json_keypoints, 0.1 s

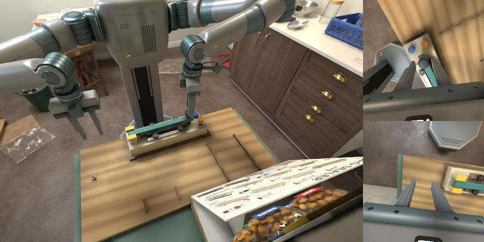R 475 -280 172, 0 0 -100, 0 100 0, 46. L 478 106 163, 0 -1 -100, 96 -29 0, 46. Base. Camera 982 -131 688, -63 25 -73, 36 93 0
{"right": {"points": [475.3, -279.7, 291.9, 475.2, -312.6, 171.9, 475.5, -246.6, 172.0]}, "left": {"points": [478.6, 106.5, 282.8, 510.0, 96.4, 162.8, 446.6, 115.5, 162.8]}, "base": [0.0, 0.0, 0.000]}

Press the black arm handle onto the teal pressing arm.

{"right": {"points": [475.3, -279.6, 291.9, 475.2, -312.6, 171.9, 475.5, -246.7, 171.9]}, "left": {"points": [493.1, 148.9, 296.0, 524.7, 138.8, 176.0, 461.3, 158.0, 176.0]}}
